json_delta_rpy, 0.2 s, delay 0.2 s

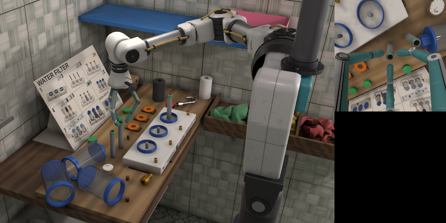R 557 -300 922, 0 0 -100, 87 50 0, 31, tips 0 -22 199, 19 11 199, -19 11 199. Base. Camera -25 849 1702, 29 -82 -50, -93 -36 5

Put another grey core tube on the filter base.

{"arm": {"position": {"x": -0.8, "y": 0.0, "z": -0.2}}}
